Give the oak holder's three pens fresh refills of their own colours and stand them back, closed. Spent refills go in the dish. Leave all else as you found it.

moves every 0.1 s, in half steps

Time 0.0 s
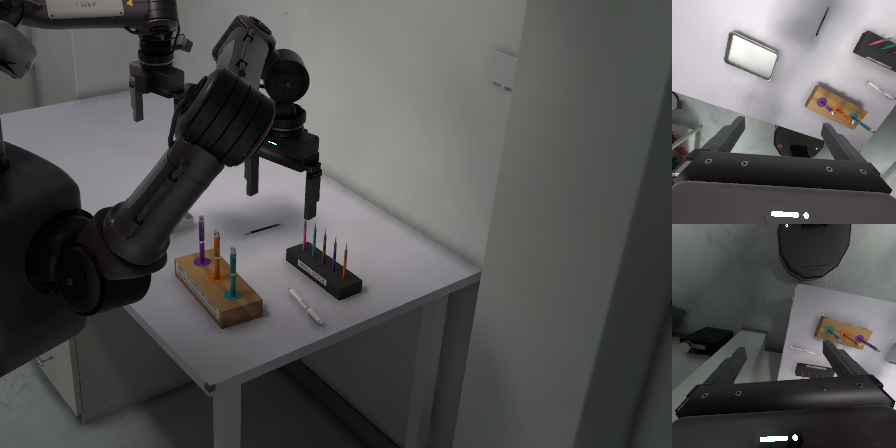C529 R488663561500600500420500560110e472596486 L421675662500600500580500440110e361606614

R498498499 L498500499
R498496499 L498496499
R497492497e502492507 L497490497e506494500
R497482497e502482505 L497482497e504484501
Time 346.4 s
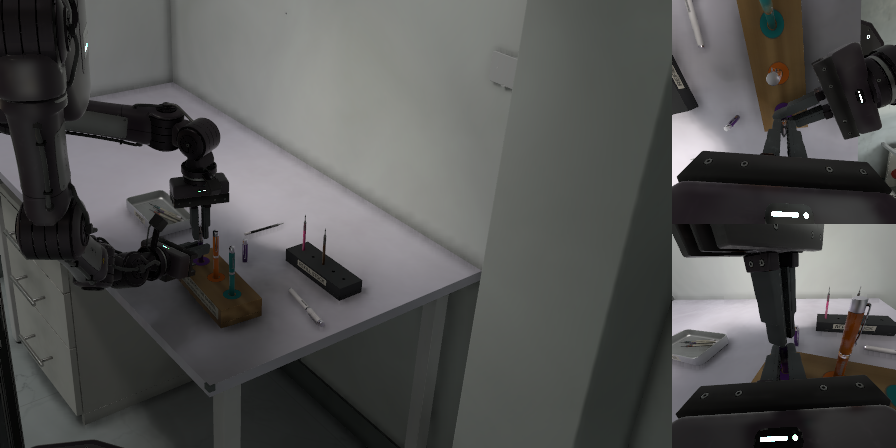C529 R447730638557521580581499442009e404661530 L445723636500600500403500476008e357657639

L499500497502618501500
L498500499500618500500
L499500497500618500500
L498500499500618500500
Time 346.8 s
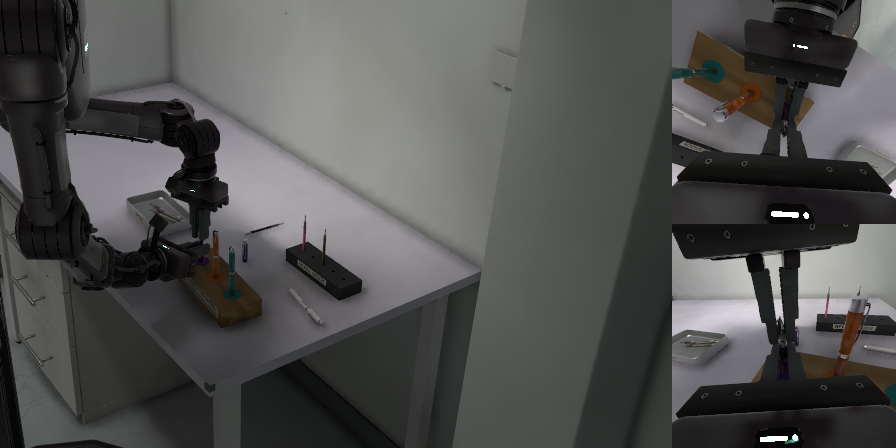C529 R447730638557521580581500442009e404661530 L445723636500600500421500561008e362659641

L498500499500618500500
L498500499500616500500e513502511
L499500497500616500500e499500504
L497500497500618500500e499500502
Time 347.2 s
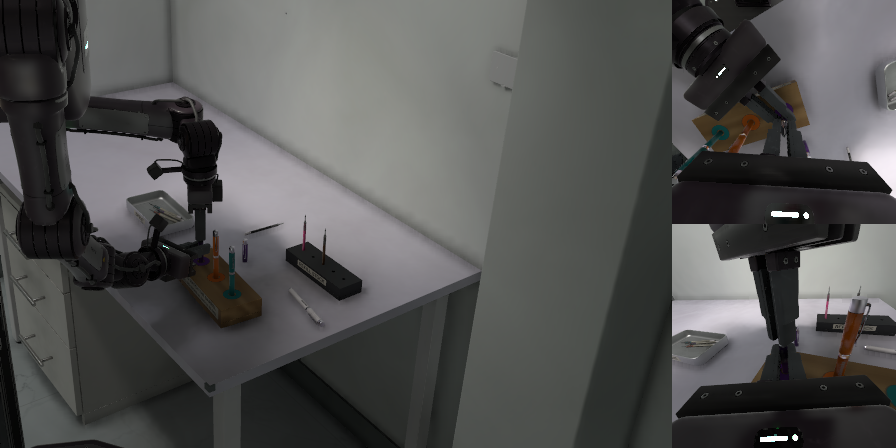C529 R447730638557521580581500442009e404661531 L445723636500600500497500600008e365659643

L497500497500618500500e507502505
L499500497500610500500e511504506
L499500497500570500500
hold
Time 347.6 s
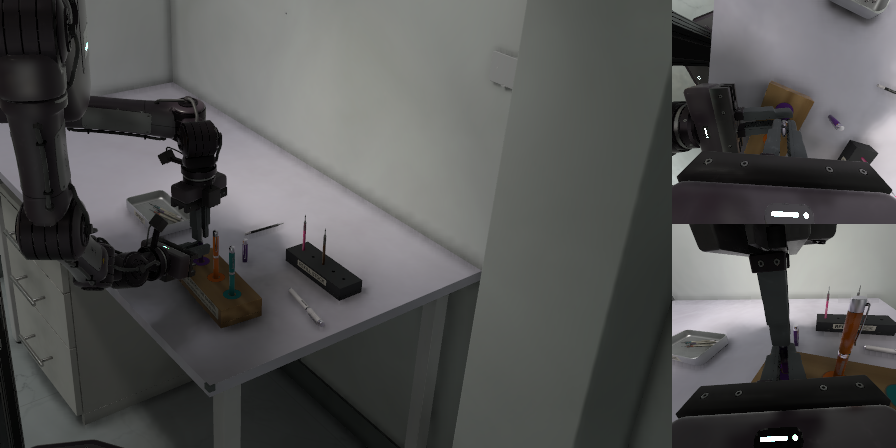C529 R447730638557521580581500442009e404661530 L445723636500600500566500575008e367660644

hold
L499500497500500500510
L499500497500500500508
hold
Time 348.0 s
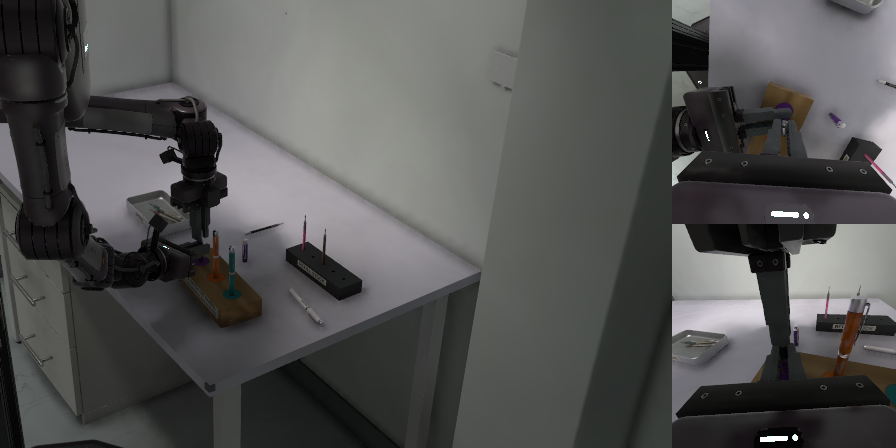C529 R447730638557521580581500442009e404661530 L445723636500600500568500574008e367660644

hold
L498498499500490500500
L498496499500450500500
L499496497500406500500
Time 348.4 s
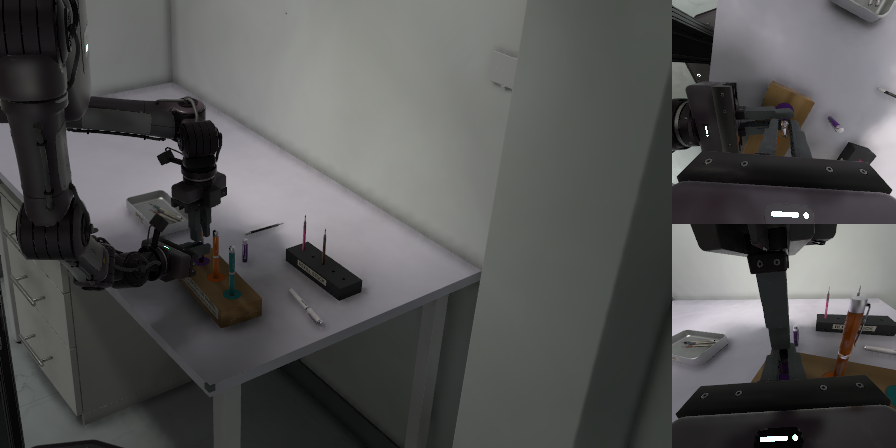C529 R447730638557521580581500442009e404661530 L445723636500600500555500584016e366660643

L499498497501386498500
L498498499501382498500
L498498499500382500500
L501498498500384500500
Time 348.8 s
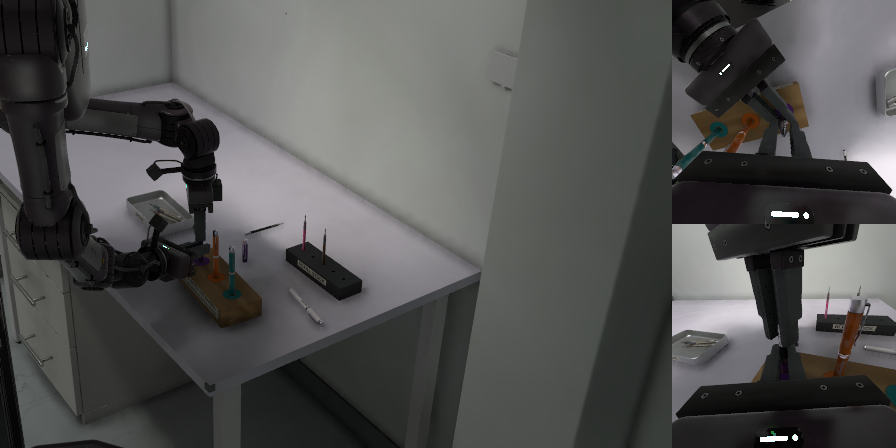C529 R447730638557521580581500442009e404661530 L445723636500600500470500595016e360658640

L498500499500384500500
L498498499501382498500
L499498497501384498500
L498500499500384500500
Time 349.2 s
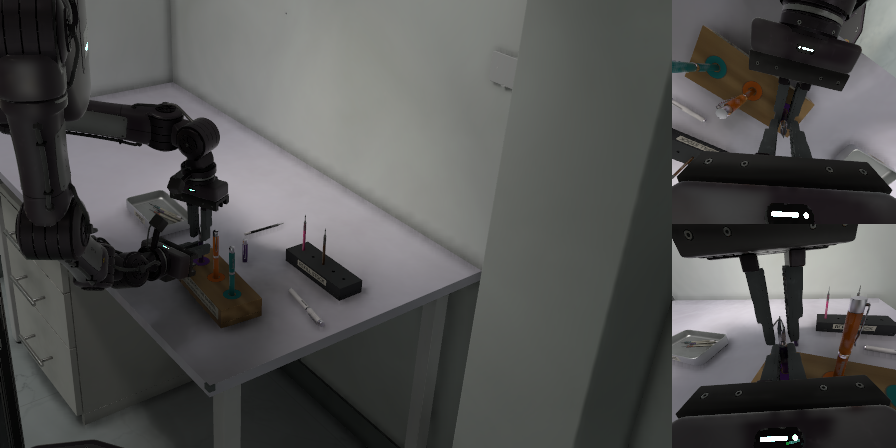C529 R447730638557521580581500442009e404661530 L445723636501600500407501537016e356657639

L498500499500382500500
L501498498500382500500
L501498498500384500500
L499498497500384500500
